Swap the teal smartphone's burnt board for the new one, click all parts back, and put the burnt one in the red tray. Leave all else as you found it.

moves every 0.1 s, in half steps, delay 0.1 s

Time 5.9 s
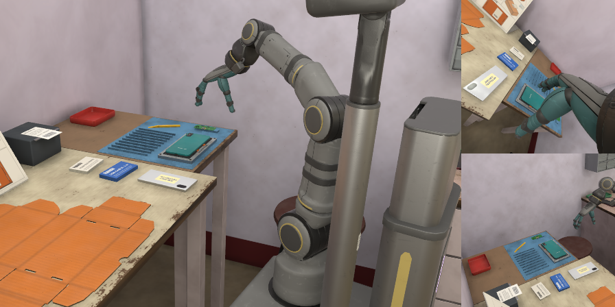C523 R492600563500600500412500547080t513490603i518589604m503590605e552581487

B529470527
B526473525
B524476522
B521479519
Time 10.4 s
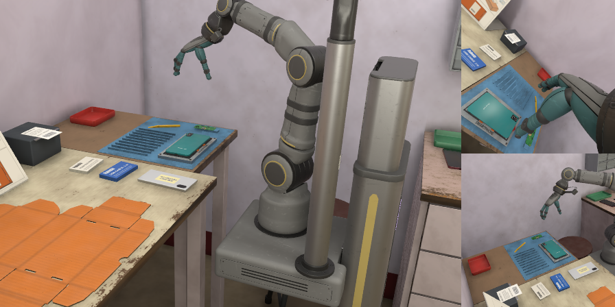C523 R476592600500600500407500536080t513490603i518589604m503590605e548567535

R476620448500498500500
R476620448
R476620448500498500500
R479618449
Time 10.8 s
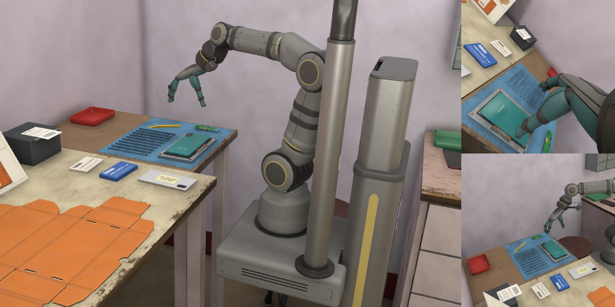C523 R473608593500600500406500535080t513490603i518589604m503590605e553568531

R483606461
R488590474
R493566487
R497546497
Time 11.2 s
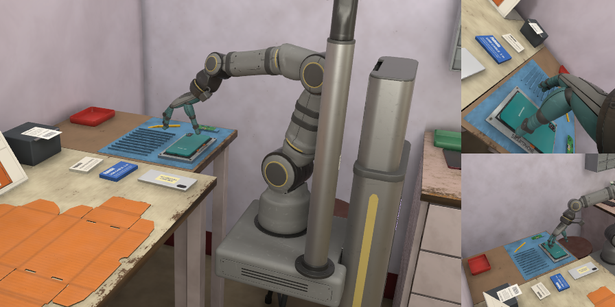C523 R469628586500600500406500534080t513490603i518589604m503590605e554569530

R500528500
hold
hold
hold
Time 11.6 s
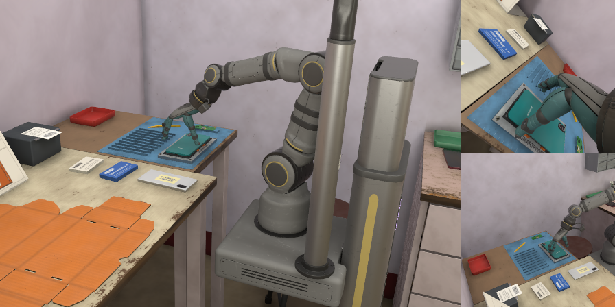C523 R469634585500600500406500534080t513490603i518589604m503590605e554569530

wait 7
R498500502
hold
hold
hold
R498504500
R498512500
R498524500
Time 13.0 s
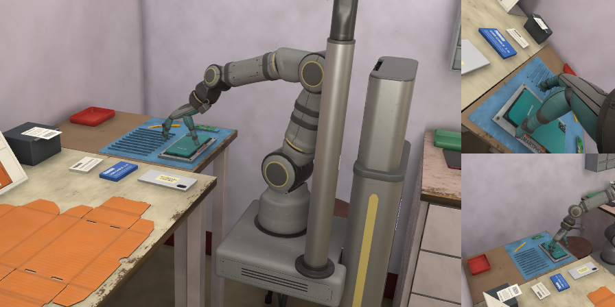C523 R469634585500600500406500534080t513490603i518589604m503590605e554568531

R498532500500498500500
R496536501
R498534498
R498526500
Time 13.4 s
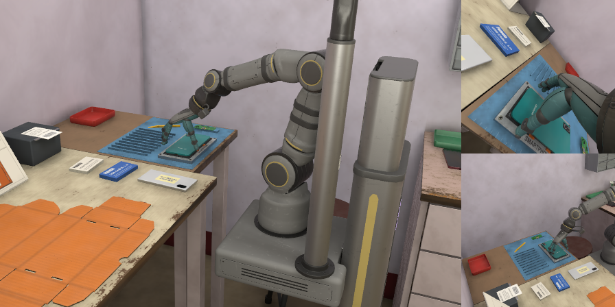C523 R469638585500600500406500534080t513490603i518589604m503590605e553568532

R498518500
R498512500
R498510500
hold
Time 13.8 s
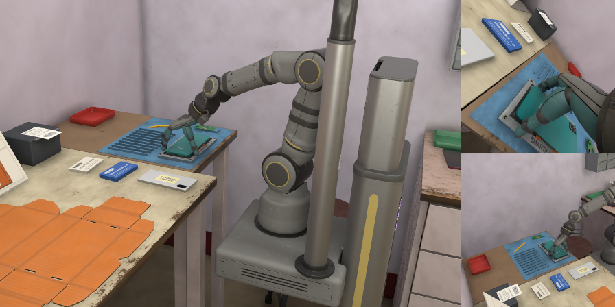C523 R469642585500600500406500534080t513490603i518589604m503590605e552568533

hold
hold
R498486502t500502501i500498501m500497500
R498470502t500505501i500495501m500494500
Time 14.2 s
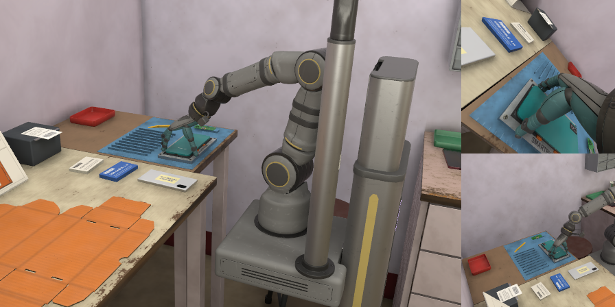C523 R468642585499600501406499534080t513490603i518589604m503590605e552568533

R497468503
Rt500503501i500499500m500499500
R498498502t500510501i500495501m500498500
R498510502t500501500i500499500m500499500
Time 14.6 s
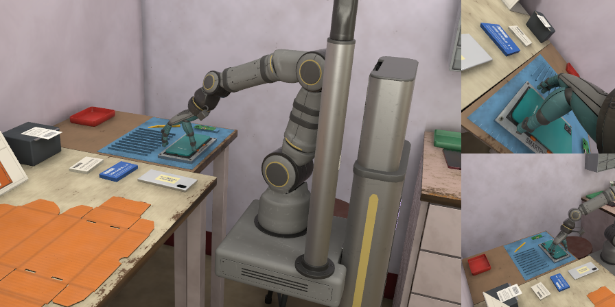C523 R468638585500600500406500533077t513495605i518584605m503585605e552568532

R500514502
R500512500
hold
hold
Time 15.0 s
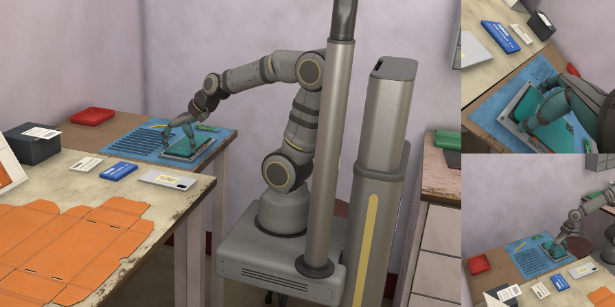C523 R468640585500600500406500533075t513496605i518583605m503584605e552568533

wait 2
Rt500506500i500494500m500494500
Rt500511500i500489500m500488500
Rt500511500i500492500m500487500
Rt500506501i500497501m500499500
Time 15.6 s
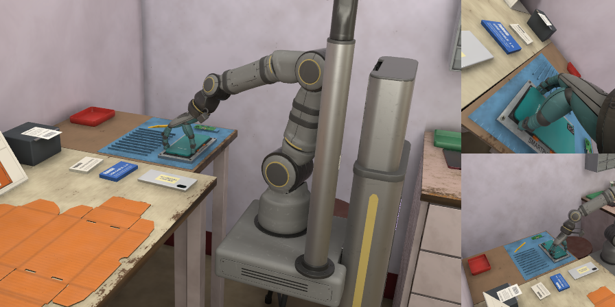C523 R468640585500600500406500533067t513499605i518579605m503579605e552568533

Rt500507500i500496500m500497500
Rt500507500i500495500
Rt500508500m500496500
Rt500509500i500495500
Rt500510500i500494500m500495500
Rt501511500i500493500
Rt501512500
Rt501514500i500492500m500494500
R498502502
Rt501516499i500490500m500493500
R498500502
Rt501518499i499489500
Rt501520499i499488500m500492500
hold
R500498500t501522497i500487499m500492499
Rt501523497i500486499m500491499
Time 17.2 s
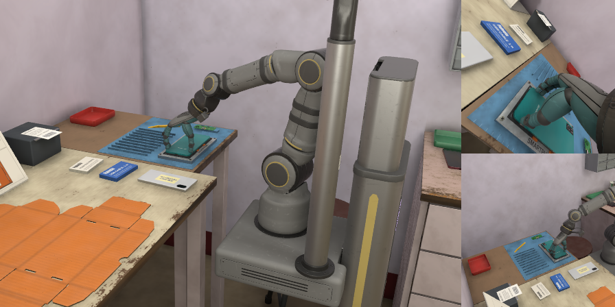C523 R468639585500600500406500533058t513505605i518574606m503576605e552568533

Rt501524497i500485499
R498496500t501525497m500490499
Rt501527497i499483499
R498494502
Rt502529496i499482499m500489499
R500492502t502530495i500481498
hold
Rt502532494i500480498m500488498
R500498500t502533494i499479498
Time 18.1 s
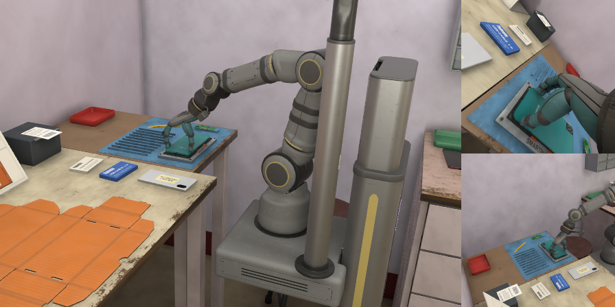C523 R468638585499600500406499534057t512505605i518574606m504576606e552568532

R498498500t503534493m500487498
Rt503535493i499478497
R498496502t503536492i499477497m500486498
Rt503537492i499476497
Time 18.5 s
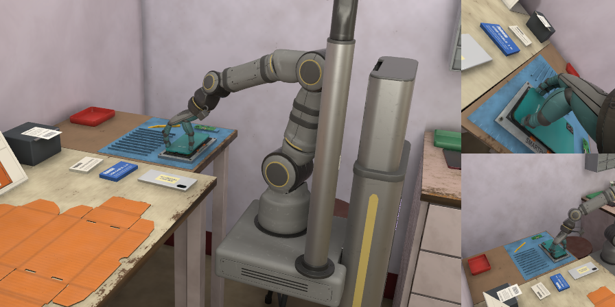C523 R468638585500600500406500533057t512505605i518574606m503577605e552568532

R500496502t504538491
Rt504539490i500475496m500485497
R500496500
hold
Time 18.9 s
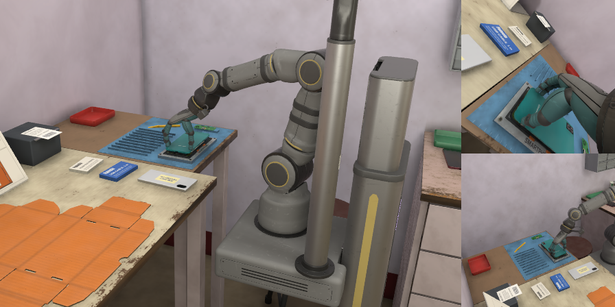C523 R468638585500600500406500533057t512505605i517574606m503577605e552568532

R498496500
R498496500
R498496502
R500496502
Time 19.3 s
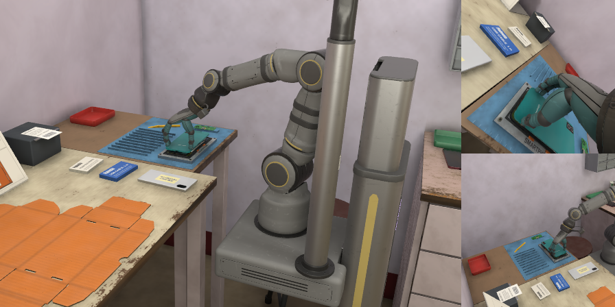C523 R468637585500600500406500533057t512505605i518574606m504577605e553568532

R500500502
R500502500
R500506500
R498508500
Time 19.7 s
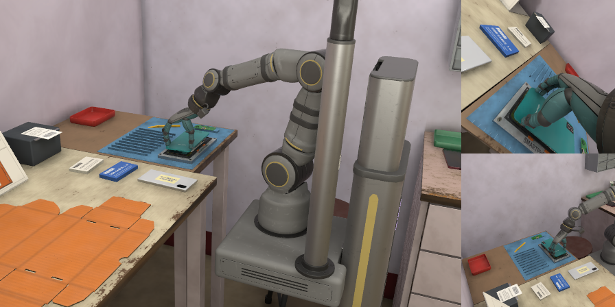C523 R468637585500600500406500533057t512505605i518574606m504577605e553568532

R498508502
R498506502
hold
hold
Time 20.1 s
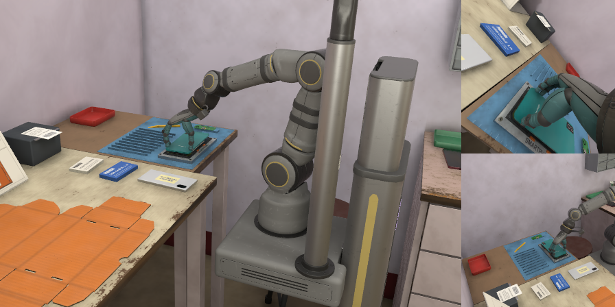C523 R468638585500600500406500533057t512505605i518574606m504577605e552568532

hold
Rt503535494i499478498m500487499
Rt502516500i499493501m500497500
Rt501493500i499509500m500509500
Rt501484498i500513499m500513500
Rt501481497i500515497m500512499
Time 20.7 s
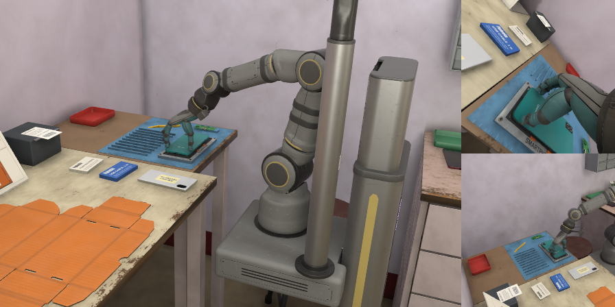C523 R468638585500600500406500533062t512505606i517578607m504581606e552568532

Rt500488498i500508498
Rt500496499m500502500
hold
hold
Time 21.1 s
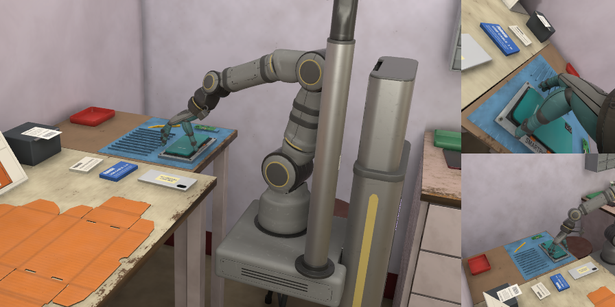C523 R468638585500600500406500533080t513489603i518589604m504590605e552568532

Rm500499500
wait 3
R500498500
R502496508
R507498521
R516500546502500500500
R527502574506500499500
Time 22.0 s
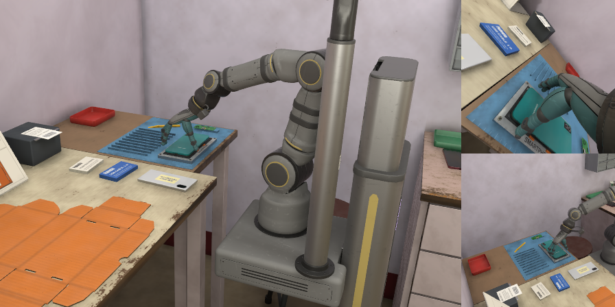C523 R469638586500600500406500533080t513489603i518589604m504589605e552568532

R530502577
R521502557506500499500
R510500528
hold
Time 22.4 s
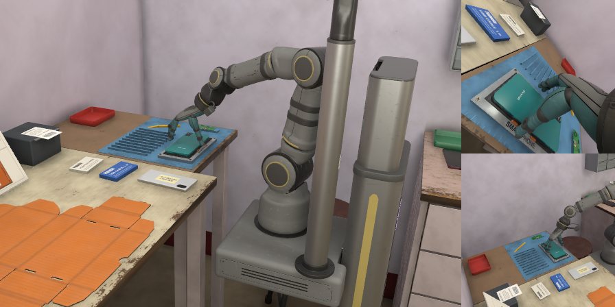C523 R472638596500600503406499533080t513489603i518589604m504589605e550567536

R501500504
hold
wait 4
R500504502
R500510502
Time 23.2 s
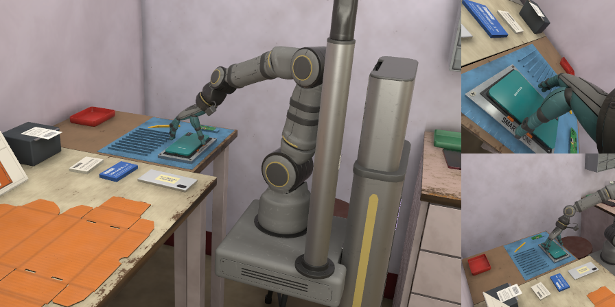C523 R473638597500600504406499533080t513489603i518589604m504589605e550567536

R500516502
R500520500500498500500
R500518500
R498514500
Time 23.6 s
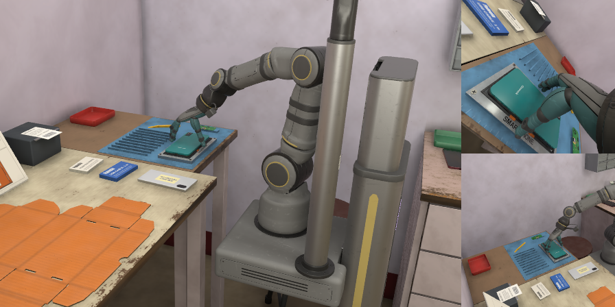C523 R473640597500600504406499533080t513489603i518589604m504589605e549567536

hold
hold
hold
hold
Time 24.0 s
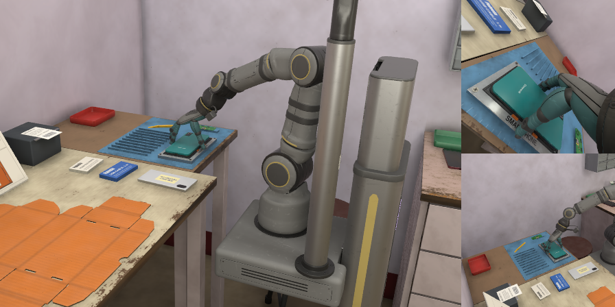C523 R473642597500600504405499532080t513489603i518589604m504589605e549567537

Rt500507501i500495501m500495500
Rt500513501i500489501m500489500
Rt500512501i500488501m500488500
Rt500506501i500499500m500495500
Rt500501501i500499501m500501500
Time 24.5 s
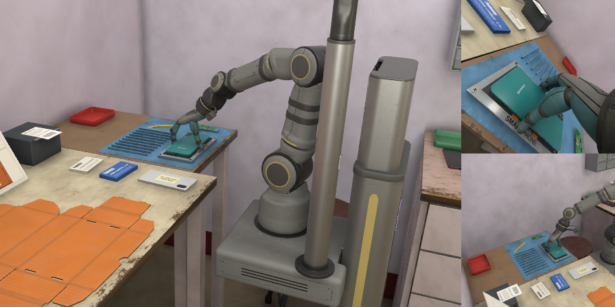C523 R473642597500600504405499533075t513495604i517583605m504583605e549567537

Rt500504501i500495501m499500500
Rt500506501i500493501m500499500
Rt500509501i500491501m500496500
Rm500495500
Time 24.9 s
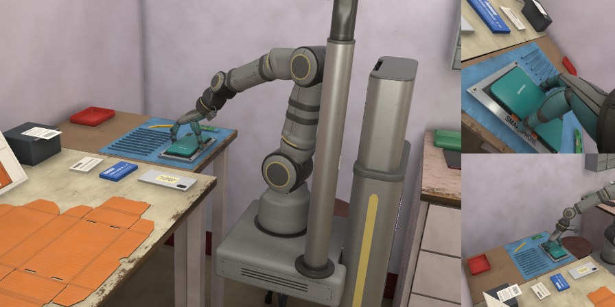C523 R473642597500600504405499533073t513497605i517582605m503583605e549567537

Rt500509501
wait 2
R500500500
hold
R500498500
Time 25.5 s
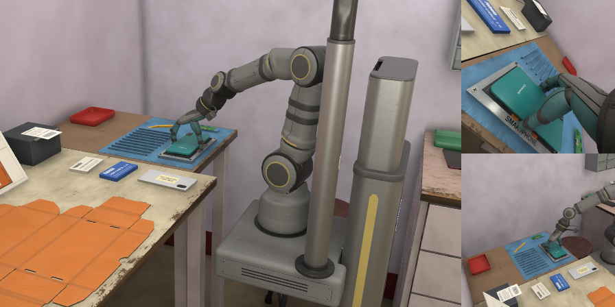C523 R473642597500600504405499533071t513498605i517581605m503582605e549567537

R500496502
R500492502
R500488502
R500480500
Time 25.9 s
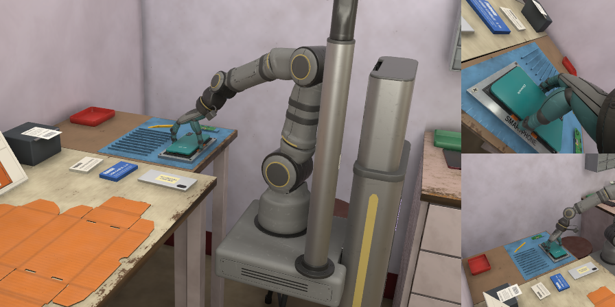C523 R473641597500600504405499533071t513498605i517581605m503582605e549567537

R500476500
R500478500
hold
hold
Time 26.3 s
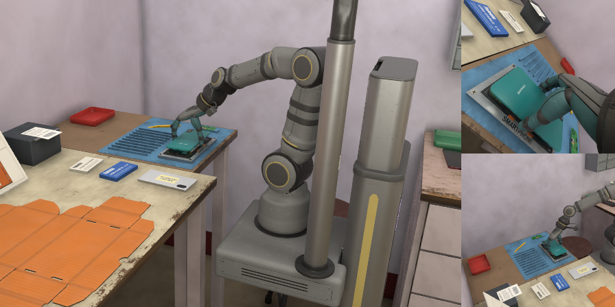C523 R473638597500600504405499533071t513497605i517581605m503581605e550567536

hold
hold
R468498513
R438496526t499508501
R408496537
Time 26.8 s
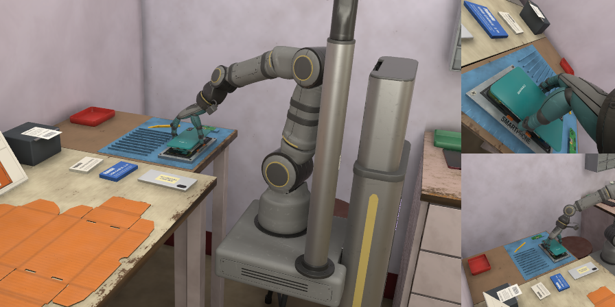C523 R473637597500600504405499533071t513497605i517581605m503581605e550567536

R397498541
R391498543
R389498543498502502500
R387498544
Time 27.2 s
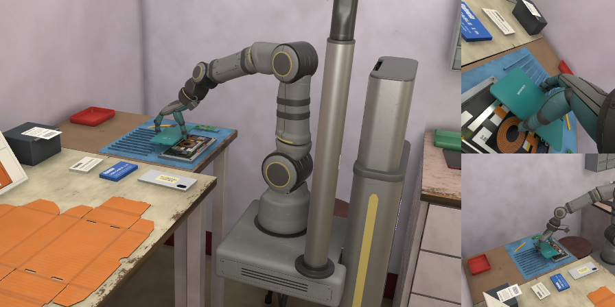C523 R458637603501600503405500533071t512497605i517580606m503581605e537567544

R389498543
R387498544
R391500543
R402508538
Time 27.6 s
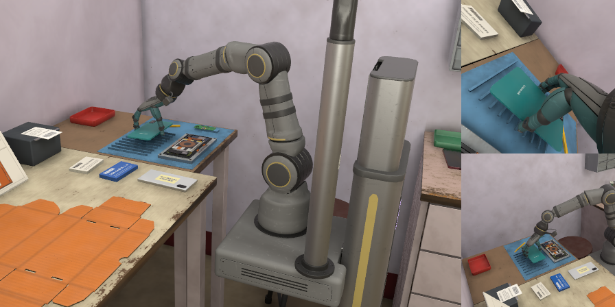C523 R441636610501600502406500533071t512497605i517580606m503581605e523570552

R421518532
R448530522
R472540512
R489538507
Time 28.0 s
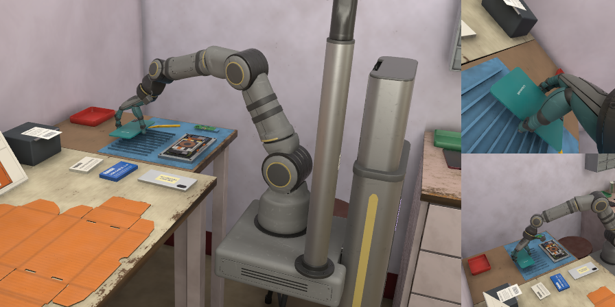C523 R429638615501600502406500533071t512497605i517580606m503581605e511576558

R498528502
R500516502
hold
Rt501509502
